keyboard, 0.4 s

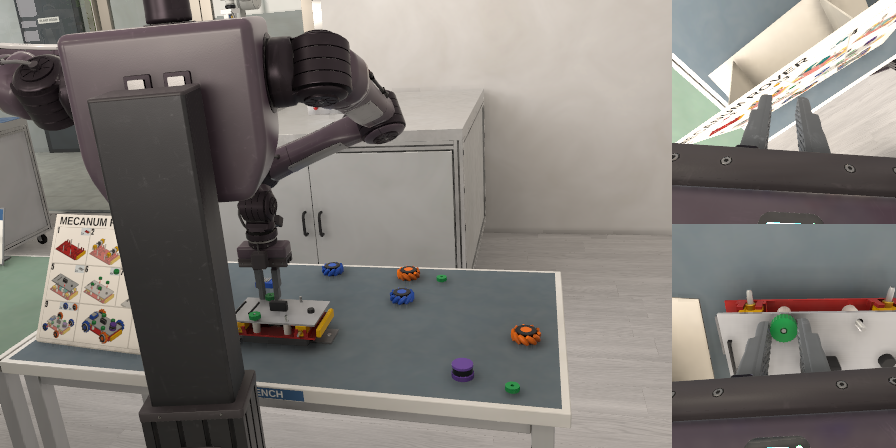R -204 604 1335, 0 100 0, 98 0 -21, 24. L -513 350 1393, 0 100 0, 49 0 -87, 22. Base. Camera 1482, -3 32 95, 100 9 0

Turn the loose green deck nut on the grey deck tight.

R> d1 w1 e46 x24
